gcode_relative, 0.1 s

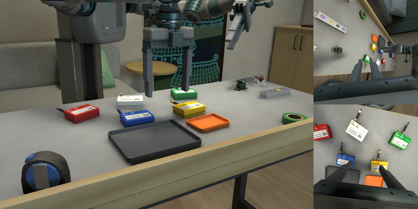R 683 -537 879, -1 0 -100, 56 83 0, 106. L 764 -178 974, -10 -75 -65, -7 -65 76, 28. Camera 992 -1201 1095, -43 84 -34, 89 46 0

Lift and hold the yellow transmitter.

T1 G91 G1 X7.0 Y9.2 Z-1.8 A0.0 B0.1 C0.6 S106.0
T2 G91 G1 X0.0 Y0.1 Z0.0
